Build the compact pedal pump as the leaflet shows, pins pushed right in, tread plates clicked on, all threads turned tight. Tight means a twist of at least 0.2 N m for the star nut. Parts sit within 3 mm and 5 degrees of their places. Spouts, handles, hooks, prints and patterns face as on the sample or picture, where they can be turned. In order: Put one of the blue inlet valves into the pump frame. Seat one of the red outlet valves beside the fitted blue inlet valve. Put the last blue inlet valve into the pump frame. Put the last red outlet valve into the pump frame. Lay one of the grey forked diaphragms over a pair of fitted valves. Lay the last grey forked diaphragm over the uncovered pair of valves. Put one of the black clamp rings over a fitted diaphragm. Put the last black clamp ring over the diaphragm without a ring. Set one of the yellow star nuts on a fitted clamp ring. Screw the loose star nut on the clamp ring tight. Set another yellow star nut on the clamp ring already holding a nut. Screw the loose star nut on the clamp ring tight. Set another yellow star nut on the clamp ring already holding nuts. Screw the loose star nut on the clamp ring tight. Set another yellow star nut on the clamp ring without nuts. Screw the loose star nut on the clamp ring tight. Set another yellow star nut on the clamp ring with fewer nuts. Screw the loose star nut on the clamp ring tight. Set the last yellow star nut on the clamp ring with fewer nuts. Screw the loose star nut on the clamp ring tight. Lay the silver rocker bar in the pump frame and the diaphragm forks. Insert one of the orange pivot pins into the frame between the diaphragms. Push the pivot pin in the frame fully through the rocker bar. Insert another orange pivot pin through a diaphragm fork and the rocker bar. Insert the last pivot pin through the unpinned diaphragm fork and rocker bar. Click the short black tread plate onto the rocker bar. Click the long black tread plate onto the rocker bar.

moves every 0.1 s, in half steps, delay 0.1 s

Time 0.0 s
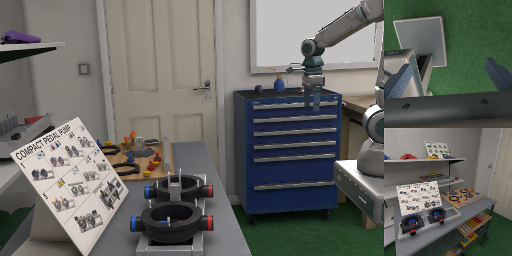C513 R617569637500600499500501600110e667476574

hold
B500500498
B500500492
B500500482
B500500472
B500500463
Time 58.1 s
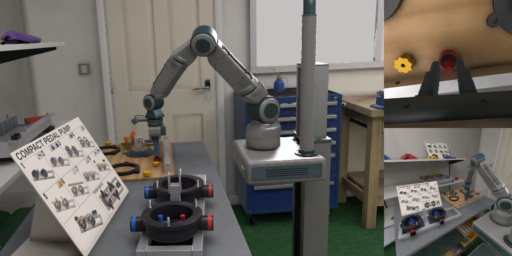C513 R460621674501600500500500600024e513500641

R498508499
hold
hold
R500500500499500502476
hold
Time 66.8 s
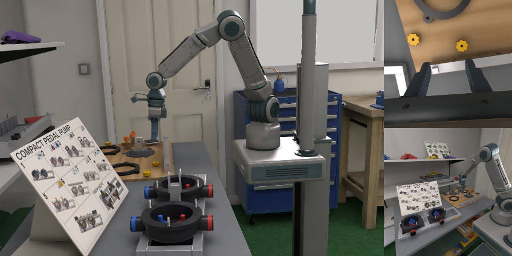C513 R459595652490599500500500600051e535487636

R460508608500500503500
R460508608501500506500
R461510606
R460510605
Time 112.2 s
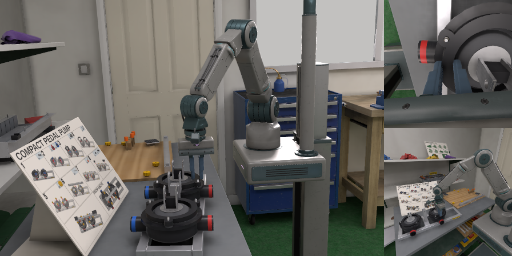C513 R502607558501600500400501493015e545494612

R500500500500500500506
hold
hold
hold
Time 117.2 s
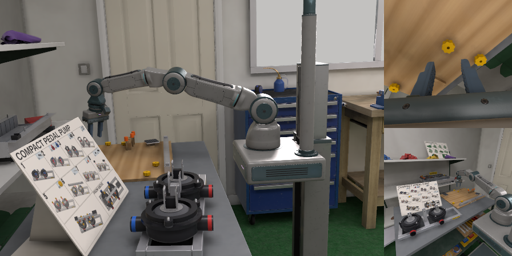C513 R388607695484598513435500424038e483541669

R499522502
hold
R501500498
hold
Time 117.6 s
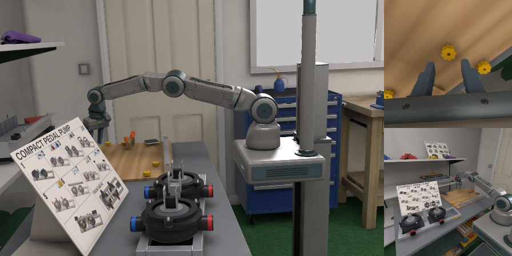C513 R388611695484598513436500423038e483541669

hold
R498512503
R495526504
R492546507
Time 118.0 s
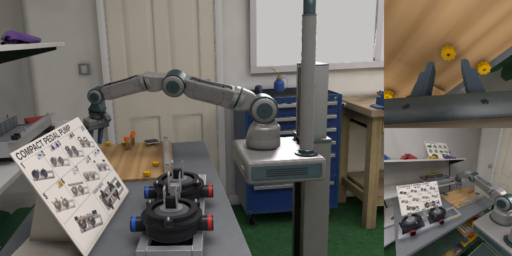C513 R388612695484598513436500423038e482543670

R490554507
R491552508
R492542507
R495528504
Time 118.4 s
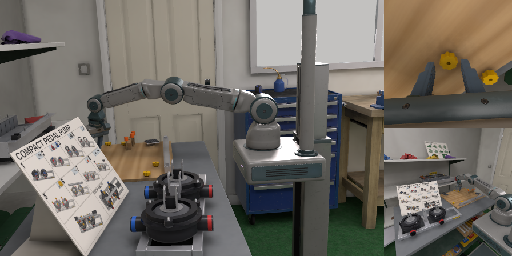C513 R386623696484598513436500423038e480552671

R497516500
R499506502
hold
R500500500500500500462
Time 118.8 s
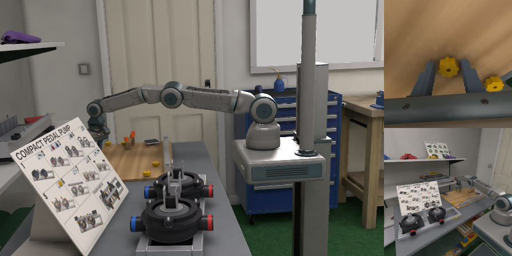C513 R385626697484598513436500423038e480554672

hold
hold
hold
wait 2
R500484500
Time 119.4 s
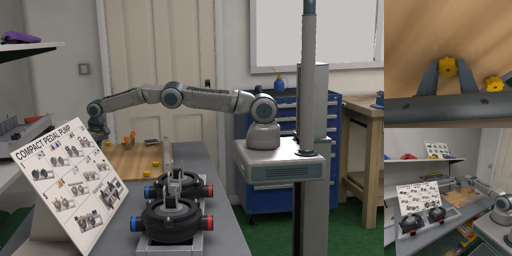C513 R385626697484598513436500423028e480554672

R501468498
R507456490500498500500
R514456475500494497500
R528458451500490497500
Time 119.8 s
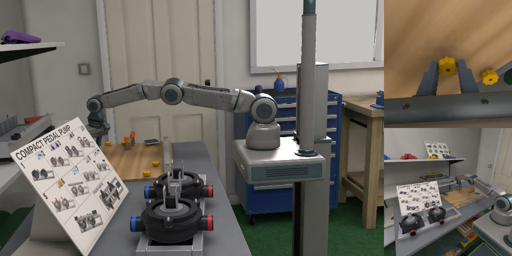C513 R386618695484598513437500422028e481547670

R540462428500486497500
R552464412498482499500
R556470404500480497500
R556476400500480497500
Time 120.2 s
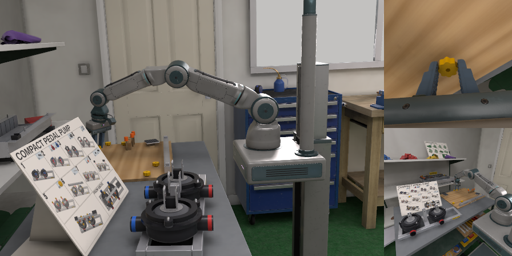C513 R396611678484598511447500415028e489527660

R556478400500480497500e544432446
R558478401500478497500
R558480401500476497500
R558482398498476499500
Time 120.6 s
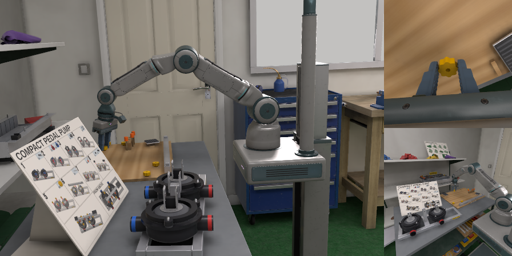C513 R408607657484598508461501408028e498513650

R556484400498476499500
R558484398498476499500
R558486401500476497500
R558486398498476499500e542468462
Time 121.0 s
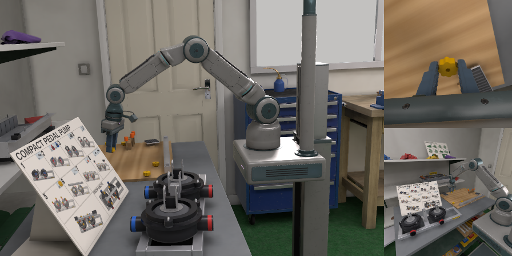C513 R420604637483598504477500403028e507505644

R558486398500474500500
R558486398500474500500
R559488399498476499500
R558488401498476499500
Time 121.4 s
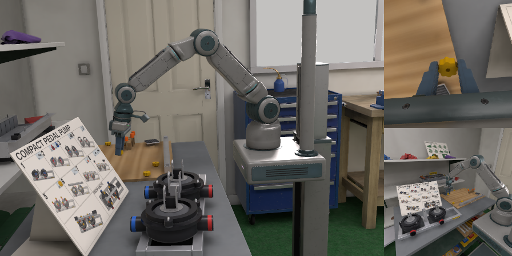C513 R432601616483599501495500400028e515499637

R559490399500476500500
R558490398499476502500
R558490398499476502500
R559490399499476502500e531494466
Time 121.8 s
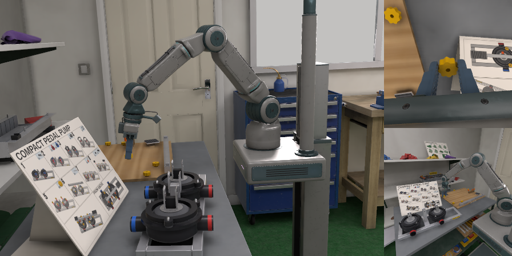C513 R443599595482598497512500401028e521497631

R559490399500476500500e529496462
R558492398499478502500e525500464
R558492398499478502500
R559494399499480502500
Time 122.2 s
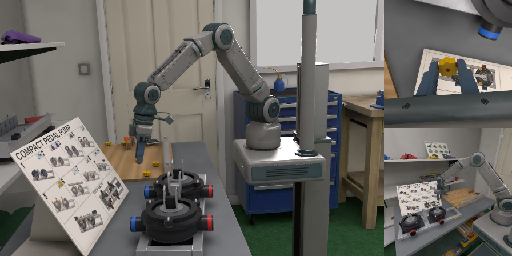C513 R455597574482598494528500404028e527496624

R559494399499480502500
R553496407499484502500
R548498418500486500500
R536502440500490500500
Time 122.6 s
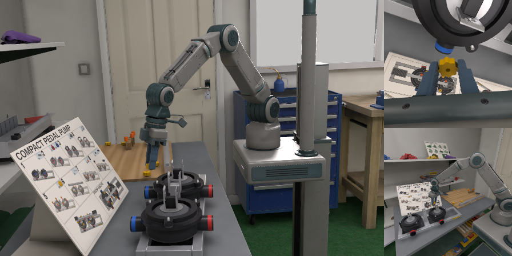C513 R467596555482598492540500408028e530498617

R522504461499492502500
R511504483
R504500495
hold
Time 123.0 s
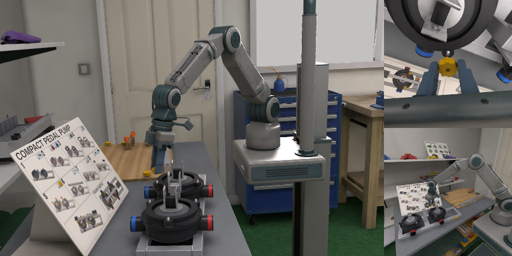C513 R470597550481598491543500410028e531499615

hold
R498510499
R498522499
R498526499502500501500
R500520500e503508487
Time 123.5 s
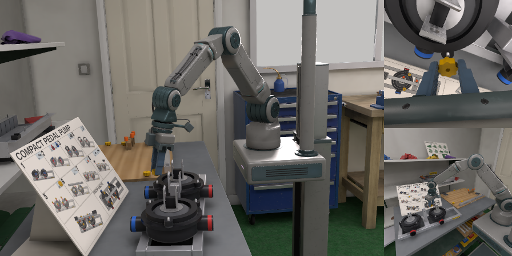C513 R469600549481598491543500410028e530501614

R500514500
R500512500
R499510502
R500508500
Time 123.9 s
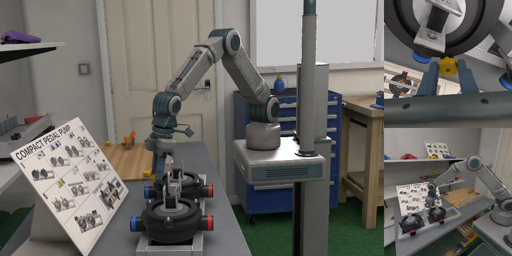C513 R469603549481598491543500410028e530502612

hold
hold
R500502500500500500510
R500502500500500500506
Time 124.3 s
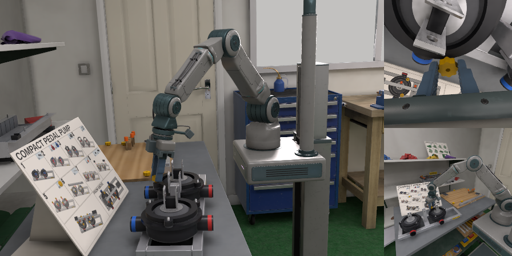C513 R469604549481598491543500410033e530502612

hold
hold
hold
hold
R499500502506500489500
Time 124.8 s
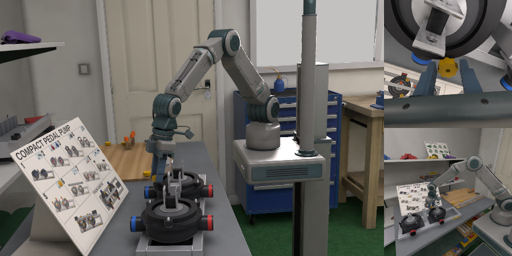C513 R469604549481598491543500410034e530502612

R500498503510500477500
R499500502512500471500
R502498501511500476500
R502498501507500485500
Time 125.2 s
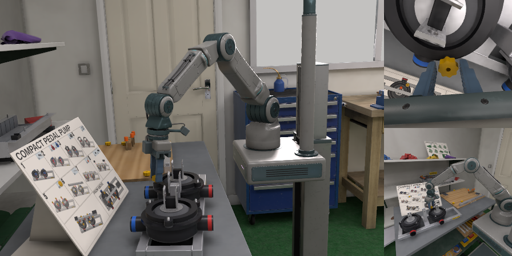C513 R469604549496600498543500410034e523508610

R502500501502500494466
hold
hold
hold
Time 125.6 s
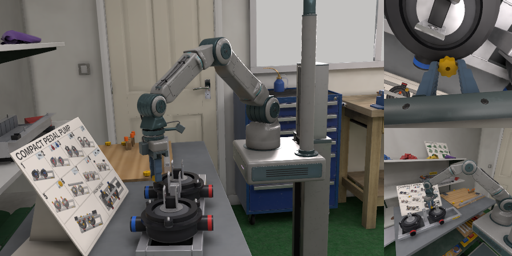C513 R470603549500600500543500410028e522509610

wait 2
R499500502500548500500
R500502500501598498500
R500502500500622500500e528502473
R500502500500622500500
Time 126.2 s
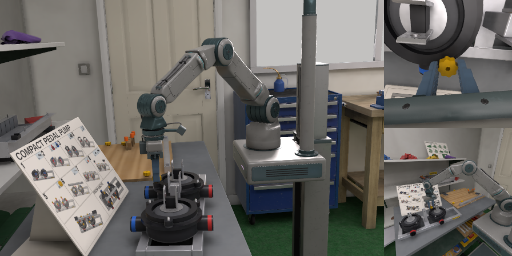C513 R470603549500600500490500401028e525509607

R500502500500622500500
R500502500500624500500
R501502498500624500500e526506472
R501502498498622499500
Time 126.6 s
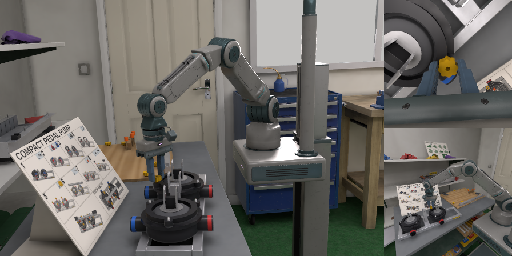C513 R470603550500600500417500444028e531510602

R501502498498622499500
R500502497498624499500e525510474
R500502497498624499500
R500502497500622500500
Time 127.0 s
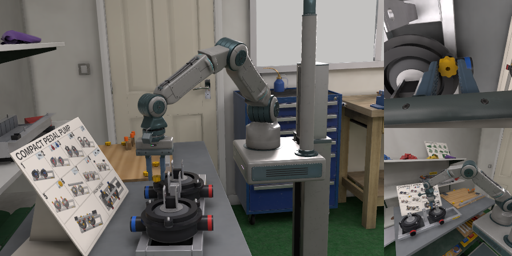C513 R470603550500600500404500528028e536511597

R500502497498622499500
R500502497498622499500e521516476
R498502499500624500500
R498502499500624500500
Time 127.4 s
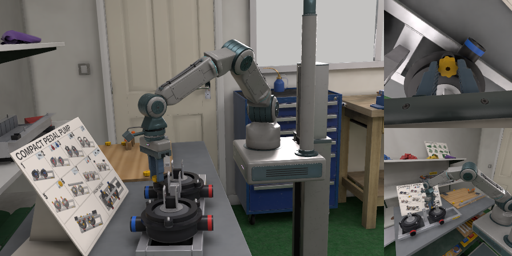C513 R470603550500600501459499591028e540514592

R498502499499622502500
R498502499499622502500e522520474
R498502499500624500500
R500502500500624500500
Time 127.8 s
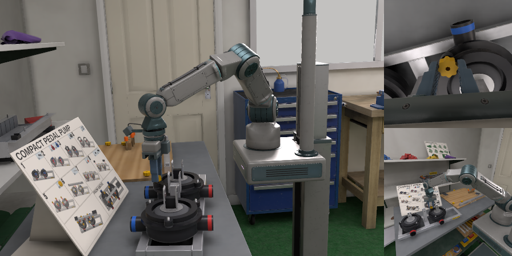C513 R470603549501600500543499590028e544518588

R499504502500622500500
R499504502500622500500e521526476
R500504503500624500500
R500504503502624501500
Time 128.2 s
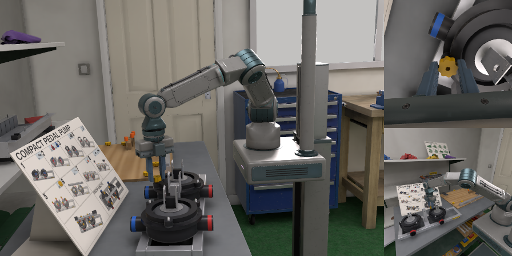C513 R469603549500600500597500525028e548523583

R502504501502624501500
R503504502500622500500e516528479
R503504502500622500500
R503504502503616500500
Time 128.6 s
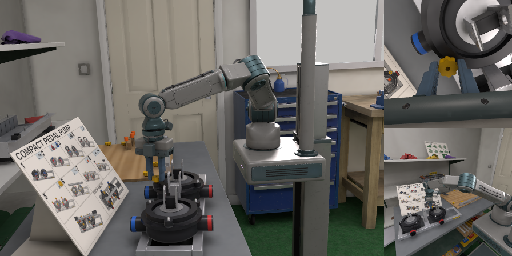C513 R469603549500600499581500442028e551528580

R503504502501576498500
hold
hold
hold
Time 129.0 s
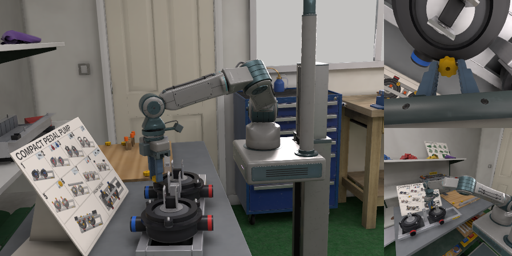C513 R469603549500600500557500418028e551529579

R503504502501500498510
R503504502501500498505
hold
hold
R500500500500472500500
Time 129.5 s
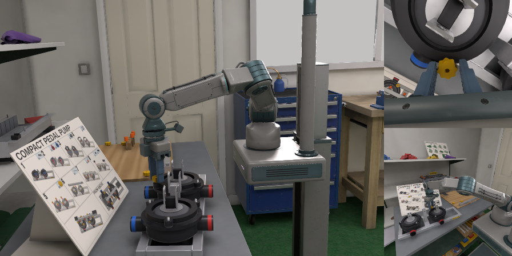C513 R470604549500600500557500418033e551530579

R500500500500426500500e497488508
R499498502500392500500
R499498502500378500500
R500498500500376500500e489476517
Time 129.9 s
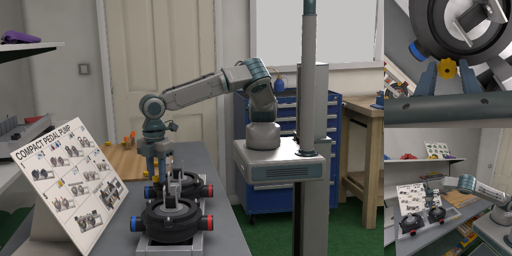C513 R470604549500600500591500460033e550526581

R500498500498376499500
R500500500498376499500
R499498502500376500500e485476519
R499500502500376500500
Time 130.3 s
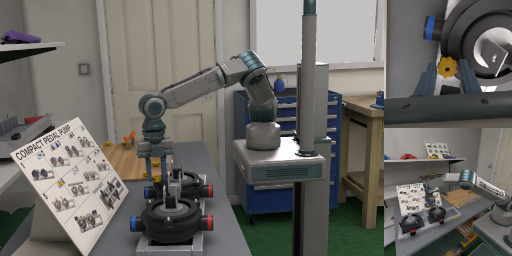C513 R469604549500600500589500545033e546521585

R501500498500376500500
R499500502500376500500
R500498503500376500500e483480522
R500498500500378500500
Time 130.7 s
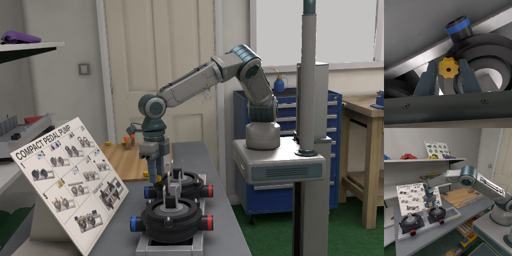C513 R470604549500600500522500598033e543516590

R500500500500378500500
R500500500500376500500e480484523
R499500502500376500500
R500498500500376500500
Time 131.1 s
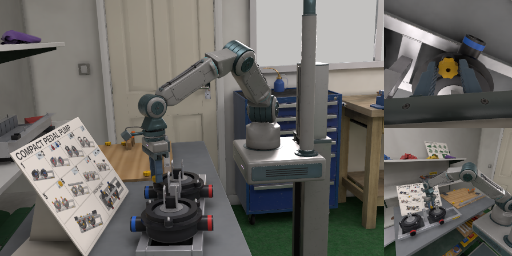C513 R470604550500600500439500579033e538513594

R499498502500376500500e477488523
R500500500500376500500
R500500500500378500500
R500500500500378500500
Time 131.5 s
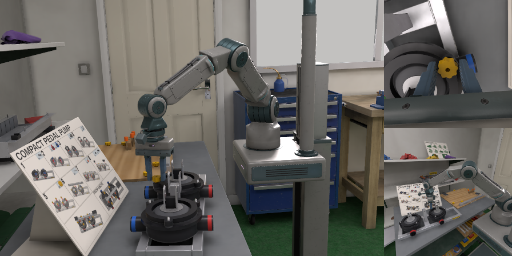C513 R470604549500600500400500504033e533511599

R499500502500376500500e479494521
R500498500500376500500
R500498500500376500500
R499500502500378500500
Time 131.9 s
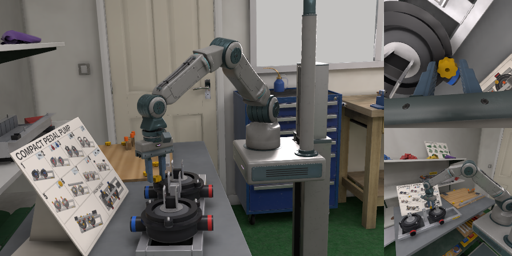C513 R470604549500600500433500426033e528509604

R499500502500378500500
R500500500500376500500e480498520
R500500500499376502500
R500500500499392502500
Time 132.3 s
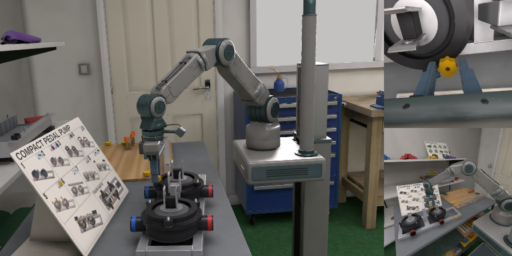C513 R469604549501600500515500401033e524509609

R499500502500420500500
R499500502500440500500e478504519
R500500500500448500500e471506525
R500500503500450500500e452512539
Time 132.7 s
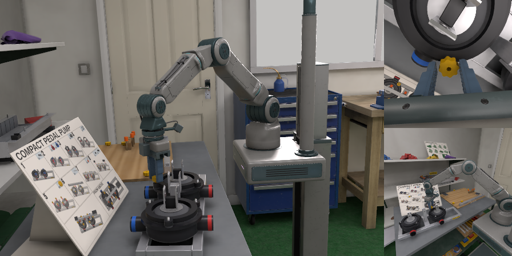C513 R470604549500600500565500424033e519510613

R499500502500464500500e455514539
R499498502500484500467
hold
hold
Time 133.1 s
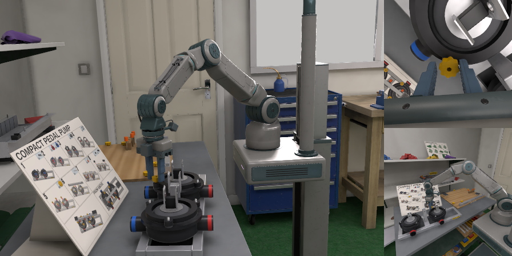C513 R470604549501600500580500440029e513511618

hold
hold
R499500502500536500500
R499500502500584500500
